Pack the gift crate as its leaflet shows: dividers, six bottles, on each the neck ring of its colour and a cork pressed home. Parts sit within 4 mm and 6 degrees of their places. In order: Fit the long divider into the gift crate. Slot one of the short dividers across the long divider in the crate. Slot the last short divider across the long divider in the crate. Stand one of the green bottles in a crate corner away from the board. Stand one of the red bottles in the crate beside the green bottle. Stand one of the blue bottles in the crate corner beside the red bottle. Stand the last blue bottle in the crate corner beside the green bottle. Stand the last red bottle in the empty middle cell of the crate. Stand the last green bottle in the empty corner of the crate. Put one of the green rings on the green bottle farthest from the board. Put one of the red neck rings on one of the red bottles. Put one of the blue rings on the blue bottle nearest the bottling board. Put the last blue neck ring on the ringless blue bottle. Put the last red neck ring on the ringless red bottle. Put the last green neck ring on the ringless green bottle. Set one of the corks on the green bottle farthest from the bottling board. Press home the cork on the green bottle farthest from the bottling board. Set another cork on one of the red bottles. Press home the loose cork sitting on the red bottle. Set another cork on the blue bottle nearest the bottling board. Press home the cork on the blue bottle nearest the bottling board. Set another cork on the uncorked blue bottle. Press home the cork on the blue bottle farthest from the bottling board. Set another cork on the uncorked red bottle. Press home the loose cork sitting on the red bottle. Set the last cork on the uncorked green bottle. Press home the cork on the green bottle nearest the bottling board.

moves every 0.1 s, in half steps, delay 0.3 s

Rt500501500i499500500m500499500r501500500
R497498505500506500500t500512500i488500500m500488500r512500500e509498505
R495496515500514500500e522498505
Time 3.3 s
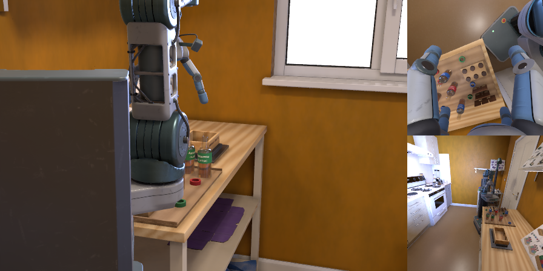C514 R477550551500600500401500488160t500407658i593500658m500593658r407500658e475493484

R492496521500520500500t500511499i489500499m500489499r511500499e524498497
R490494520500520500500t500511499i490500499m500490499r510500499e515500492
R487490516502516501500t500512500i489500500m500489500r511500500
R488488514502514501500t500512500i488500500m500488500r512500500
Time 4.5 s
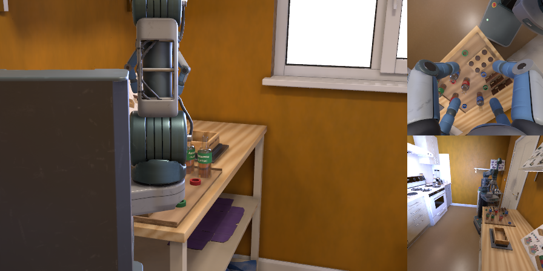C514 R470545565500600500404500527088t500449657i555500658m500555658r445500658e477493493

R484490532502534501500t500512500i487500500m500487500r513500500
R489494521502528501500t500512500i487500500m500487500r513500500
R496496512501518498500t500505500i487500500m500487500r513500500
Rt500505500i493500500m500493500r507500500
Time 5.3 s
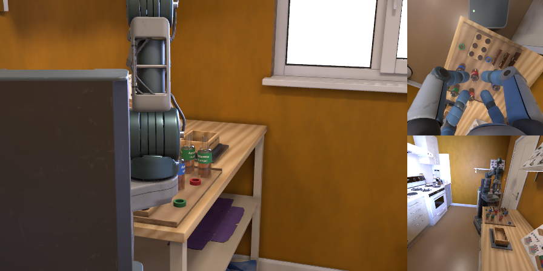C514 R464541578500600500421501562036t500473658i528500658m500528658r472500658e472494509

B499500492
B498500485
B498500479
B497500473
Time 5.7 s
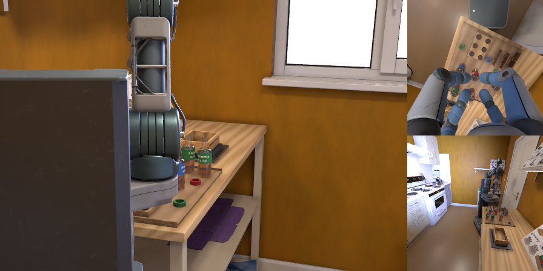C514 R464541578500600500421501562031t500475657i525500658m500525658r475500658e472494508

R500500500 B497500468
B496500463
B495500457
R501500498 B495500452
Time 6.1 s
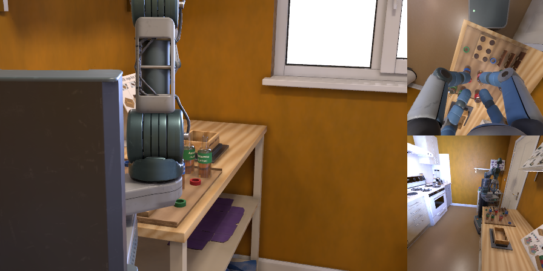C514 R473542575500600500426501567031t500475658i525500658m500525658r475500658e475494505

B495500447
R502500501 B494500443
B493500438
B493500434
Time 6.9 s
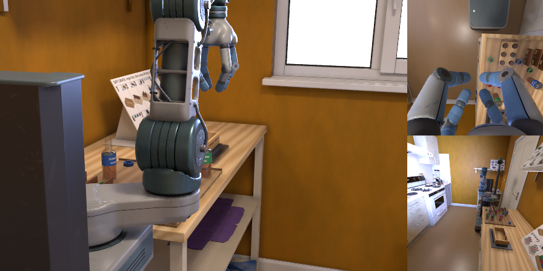C514 R509541553500600500452500587031t500475658i525500658m500525658r475500658e488494488

B491501420
B491501418
B491501416
R500500500500502500500 B491501415
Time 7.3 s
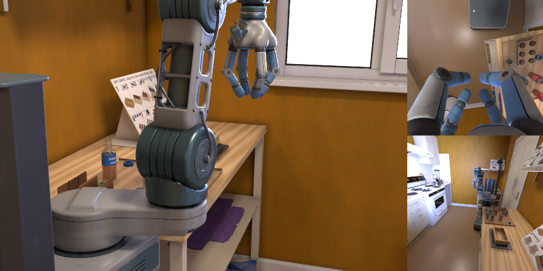C514 R530541531500600500473500596031t500475658i525500658m500525658r475500658e494494472

B491501415
B491501416
B491501416
B491501417
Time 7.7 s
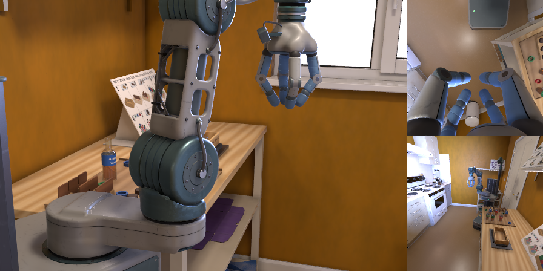C514 R545541502500600500499500600031t500475658i525500658m500525658r475500658e496494454

B492501418
B492501420
B492501422
B492501425
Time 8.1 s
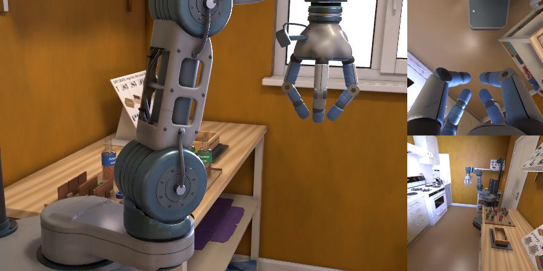C514 R553541470500600500525500597031t500475658i525500658m500525658r475500658e494494436

B492501429
B492501432
B493501436
B494501439
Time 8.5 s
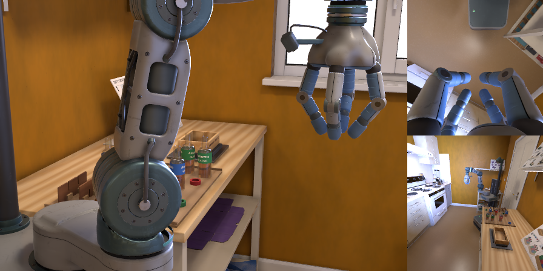C514 R553541439500600500547500588031t500475658i525500658m500525658r475500658e488494421

B494501444
B495501448
B495501453
B496501458
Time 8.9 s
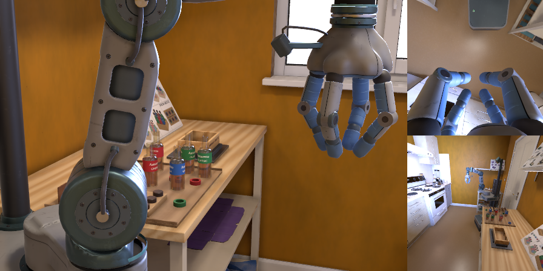C514 R548541415500600500563500577031t500475658i525500658m500525658r475500658e479494409

B496501464
R501500503 B497501470
R501500503500498500500 B498501475
B498501481
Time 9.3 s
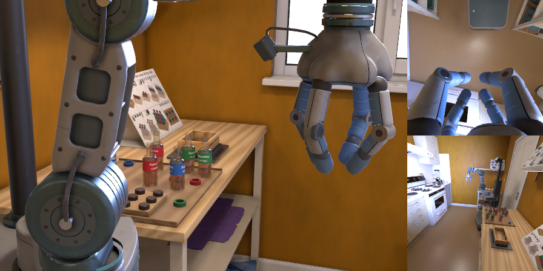C514 R541541398500600500574500568031t500475658i525500658m500525658r475500658e472494401

B499501486
B499501493
R502500501 B501501498
B505501503
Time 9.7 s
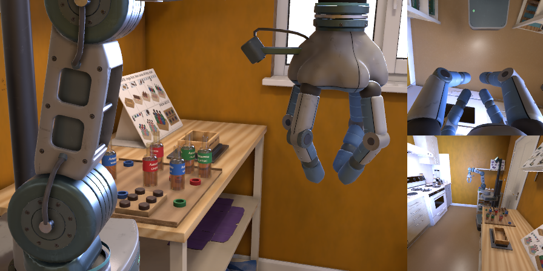C514 R537542390500600500578500563031t500475658i525500658m500525658r475500658e468494398

B511501507
B517501509
B523501510
B528501512
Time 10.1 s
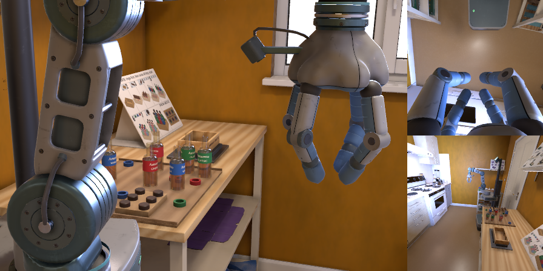C514 R538541391500600500577500563031t500475658i525500658m500525658r475500658e468494398

B533501515
B538501518
B544501522
R502500501 B548501525
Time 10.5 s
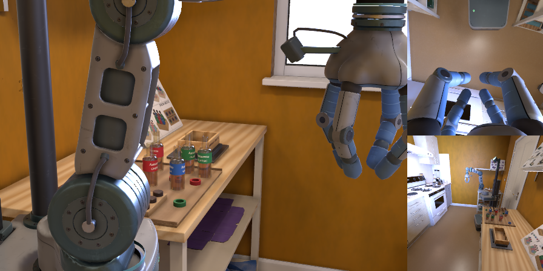C514 R552541396500600500574500567031t500475658i525500658m500525658r475500658e480494399

B552501529
R501500503 B556501532
B560501535
B563501537
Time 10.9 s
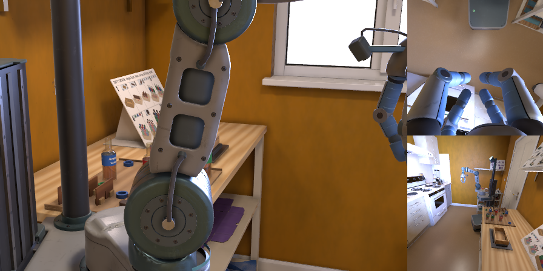C514 R572541405500600500569500573031t500475658i525500658m500525658r475500658e502494403

B566502540
B568502543
B570502544
B571502545
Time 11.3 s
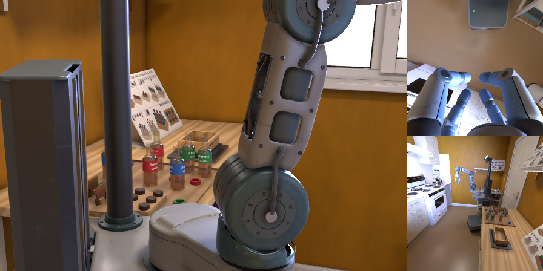C514 R605541423500600500559500581031t500475658i525500658m500525658r475500658e532494411

B572503548
B573503548
B573503547
B572503546
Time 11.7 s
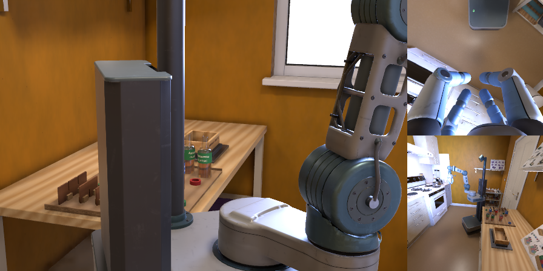C514 R636541446500600500547500588031t500475658i525500658m500525658r475500658e565494424

B570503546
B569503544
B567503543
B565503542
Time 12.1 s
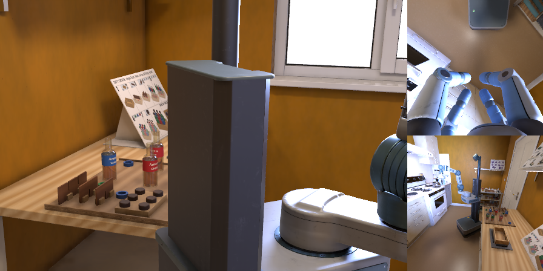C514 R662541472500600500535500594031t500475658i525500658m500525658r475500658e598494444

B562502539
B559502537
B555502535
B551502533
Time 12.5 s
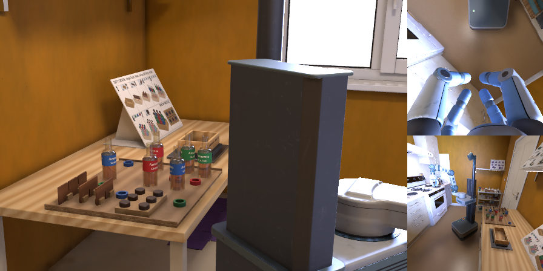C514 R688541507500600500521500598031t500475658i525500658m500525658r475500658e626494466

B546502529
B542501526
B537501522
B532501519
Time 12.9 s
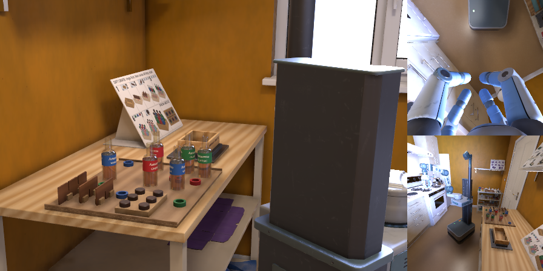C514 R703541533500600500510500599031t500475658i525500658m500525658r475500658e647494487

B526501517
R499500497 B520501511
B514500507
B509500505
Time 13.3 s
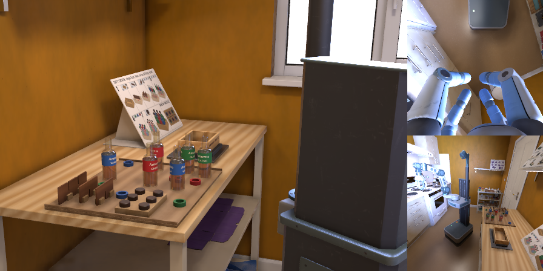C514 R711542552500600500503500600031t500475658i525500658m500525658r475500658e659494502

R498498499
hold
hold
hold
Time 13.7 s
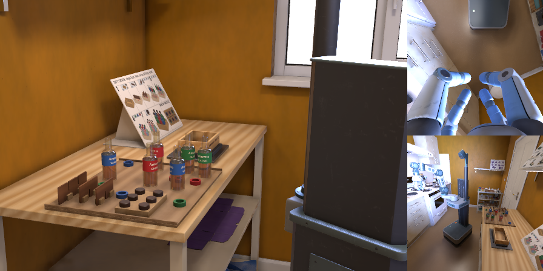C514 R714542557500600500501500600031t500475658i525500658m500525658r475500658e664494508

hold
hold
hold
hold
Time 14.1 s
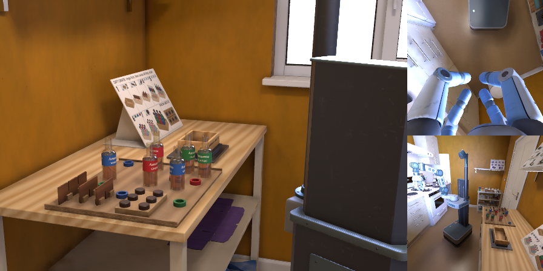C514 R714541557500600500501500600031t500475658i525500658m500525658r475500658e664494509

hold
B501500503
B503500508
B504500514
B506500519
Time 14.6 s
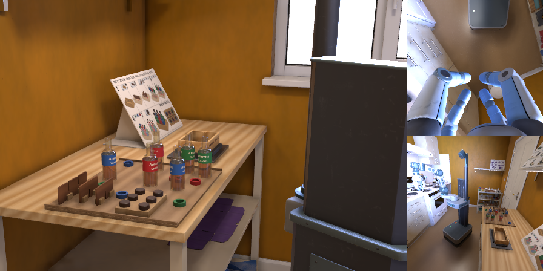C514 R714541558500600500501500600031t500475658i525500658m500525658r475500658e664494509

B508500524
R499500502 B510500529
B511500534
B512500539
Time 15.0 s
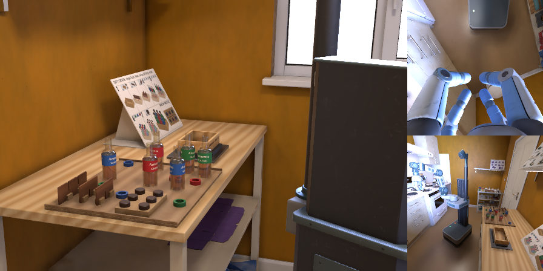C514 R713541563500600500497500600031t500475658i525500658m500525658r475500658e665494512

B514501544
B516501548
B517501552
R499500502 B518501555
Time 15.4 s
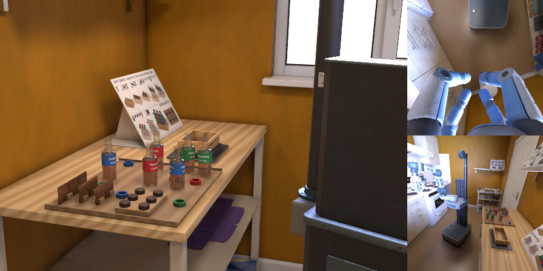C514 R710541575500600500488500599031t500475658i525500658m500525658r475500658e667494522

B519501560
B521501564
B522501568
B523502571
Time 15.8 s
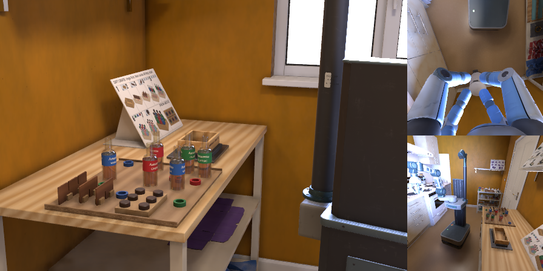C514 R700541599500600500471500596031t500475658i525500658m500525658r475500658e667494537

B523502574
B524502575
B525502576
B526502579
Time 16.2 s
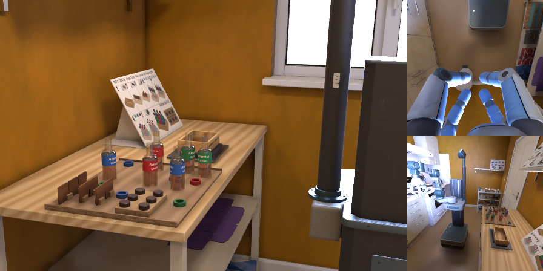C514 R684541624500600500451500587031t500475658i525500658m500525658r475500658e665494557

B526502581
B526502583
B527503584
B527503585
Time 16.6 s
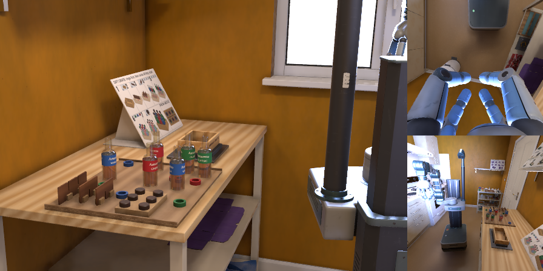C514 R659541648500600500432500573031t500475658i525500658m500525658r475500658e657494579

R497500501 B527503583
B527503582
B527503582
B526503581
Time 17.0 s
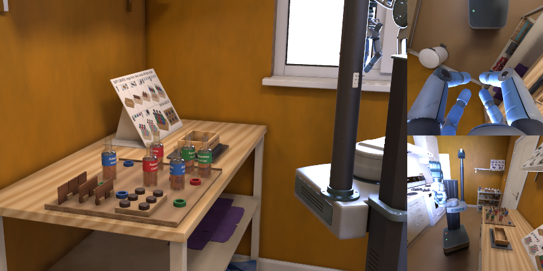C514 R627541667500600500415500553031t500475658i525500658m500525658r475500658e642494599

B526503580
B526503579
B525503577
R500500500 B524503574
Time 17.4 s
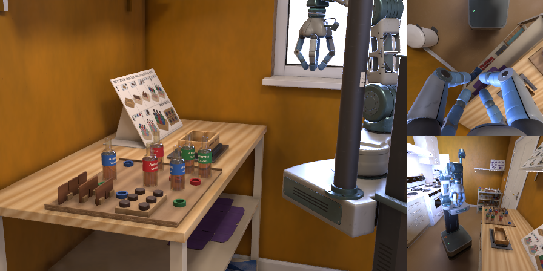C514 R591541677500600500404500530031t500475658i525500658m500525658r475500658e623494615

B523502571
B522502567
B521502565
B520502563
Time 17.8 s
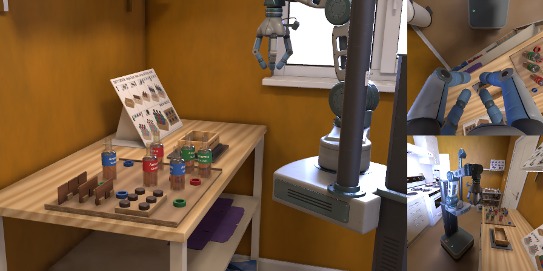C514 R555541677500600500400500505031t500475658i525500658m500525658r475500658e602494625

B519502559
B518502555
B517502551
B515502546
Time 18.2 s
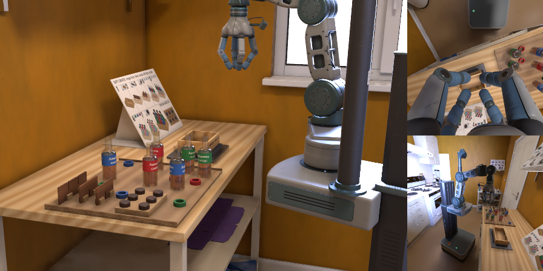C514 R526541670500600500401500484031t500475658i525500658m500525658r475500658e582494630

R502500501 B514502541
B512502537
B511501533
B509501528
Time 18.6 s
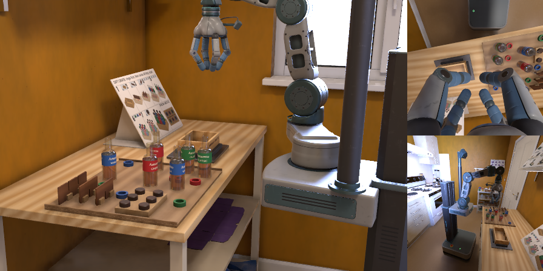C514 R504541661501600500405501468031t500475658i525500658m500525658r475500658e566494630

B508501524
B506501520
B504501515
R502500501 B502501510
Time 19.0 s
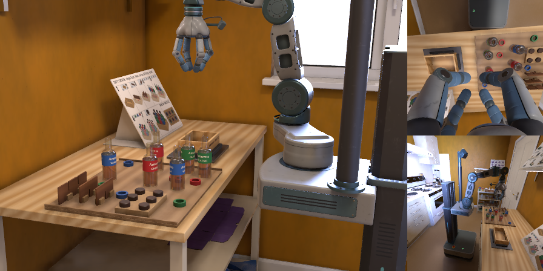C514 R491541653500600500409500458031t500475658i525500658m500525658r475500658e556494629

hold
hold
hold
R486508488500510500500 B500500500
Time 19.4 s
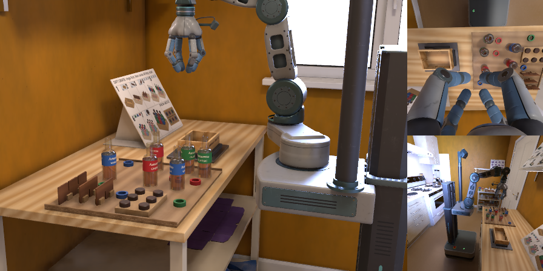C514 R486541650500600500411500454031t500475658i525500658m500525658r475500658e552494628

R470520476500522500500
R451532459500530500500
R439540449500534500500
R432546441500536500500
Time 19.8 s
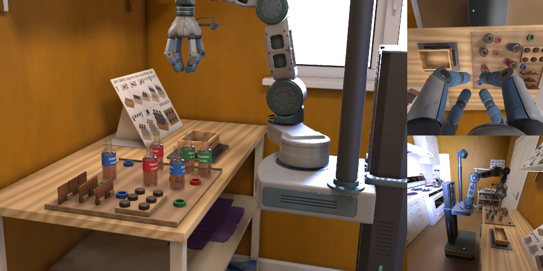C514 R485542649500600500410500456031t500475658i525500658m500525658r475500658e551494628

R428548439500538500500
R428548439500538500500
R428546439499536502500
R430546440499536502500
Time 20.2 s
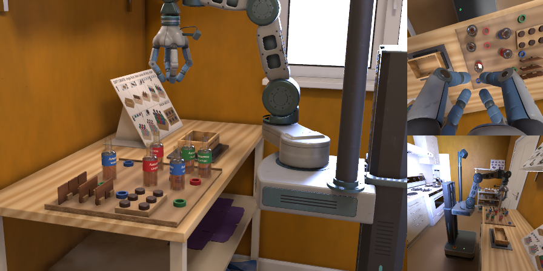C514 R473550639501600500402501479031t500475658i525500658m500525658r475500658e543495626

R430546440499538502500
R428548439501536503500
R428548439501536503500
R429546441499536502500
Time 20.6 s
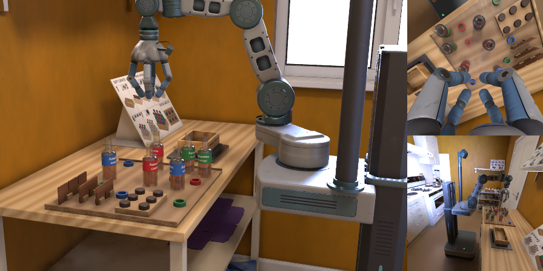C514 R458560626501600500400501507031t500475658i525500658m500525658r475500658e529498622

R429546441499536502500
R427548441499538502500
R428548439500538500500
R428548439500536500500
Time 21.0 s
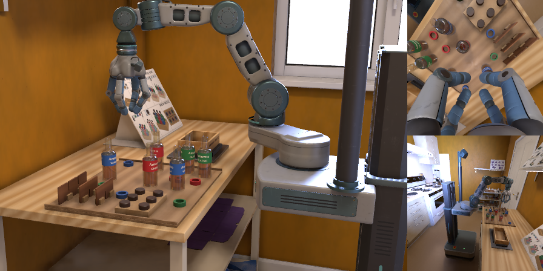C514 R442570613501600500406501533031t500475658i525500658m500525658r475500658e514502616

R430548440501536503500
R430548440501536503500
R432550443499536502500
R438556450499538502500
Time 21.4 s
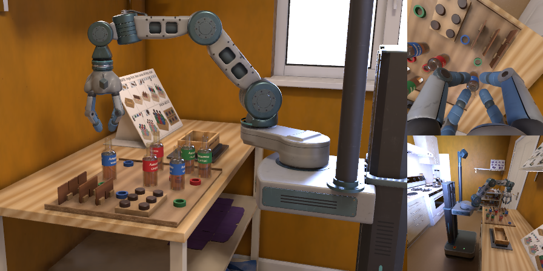C514 R427581600501600500418501557031t500475658i525500658m500525658r475500658e498510608

R449556459501536503500
R467546472501532503500
R482534486499526502500
R494518499499516502500
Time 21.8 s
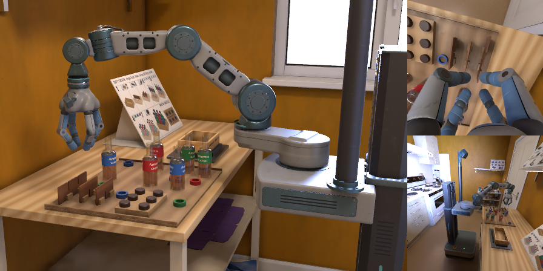C514 R413592588501600500436501577031t500475658i525500658m500525658r475500658e484520598

hold
hold
hold
hold
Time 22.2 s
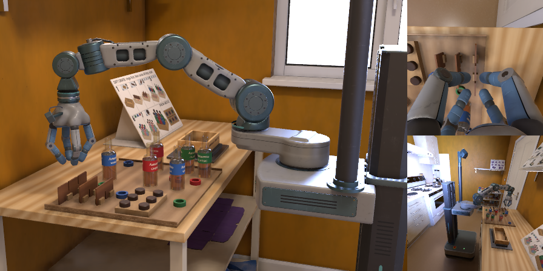C514 R408599584500600500452500588031t500475658i525500658m500525658r475500658e479525594

hold
R500514500
R500534500
R499554502
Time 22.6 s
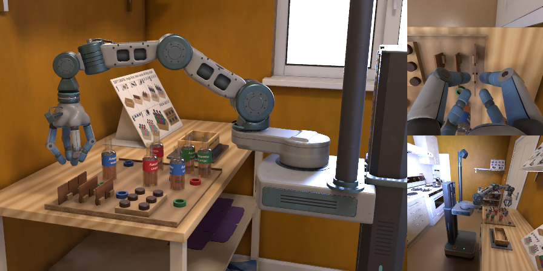C514 R408599584500600500452500588031t500475658i525500658m500525658r475500658e479525595

R499566502
R499562502
R500552500
R500538500
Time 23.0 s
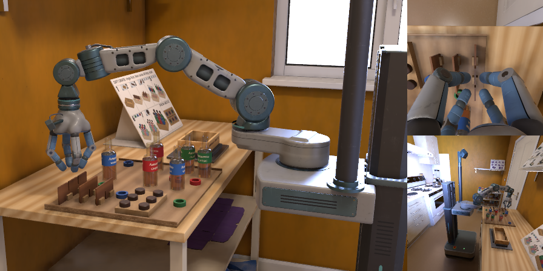C514 R408606584500600500452500588031t500475658i525500658m500525658r475500658e478527595

R500528500
hold
R500504500
hold
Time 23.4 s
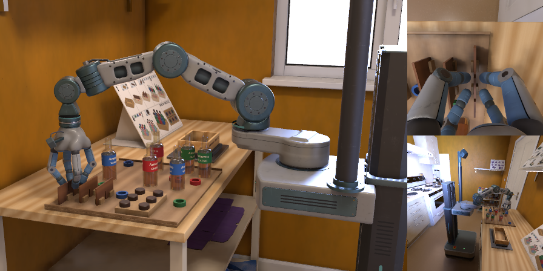C514 R408617584500600500452500588031t500475658i525500658m500525658r475500658e476531594

hold
Rt500505500i494500500m500494500r506500500
hold
Rt500505500i494500500m500494500r506500500
Rt500505500i494500500m500494500r506500500
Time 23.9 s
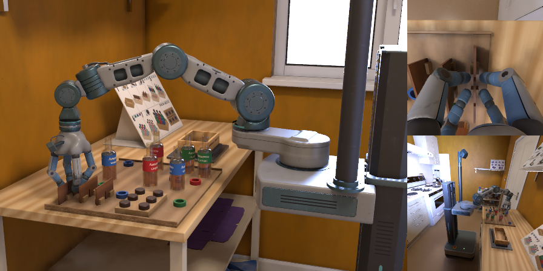C514 R408619584500600500452500588031t500475658i525500658m500525658r475500658e476531594

Rt500505500i494500500m500494500r506500500
Rt500505500i494500500m500494500r506500500
Rt500506500i494500500m500494500r506500500
Rt500502500i498500499m500498499r502500499
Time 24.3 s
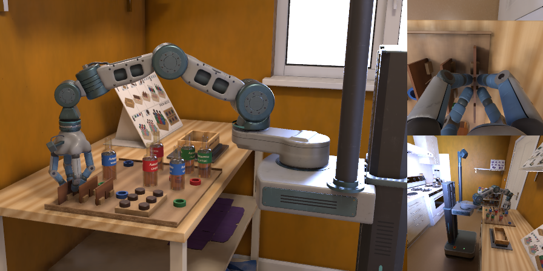C514 R408619584500600500452500588018t500481658i518500658m500518658r482500658e476531594

Rt500509495i485500491m500485491r515500491
Rt500517489i472500481m500472481r528500481
Rt500523484i465500473m500465473r536500473
Rt500521485i466500474m500466474r534500474
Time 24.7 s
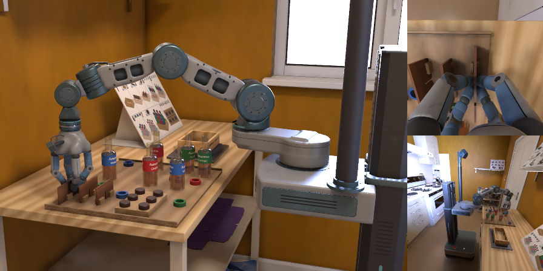C514 R408619584500600500452500588009t500486659i514500659m500514659r486500659e476531594

R500490500t500520486i467500475m500467475
R500472500t500520487
R502448501r533500475
R503428504e513476505
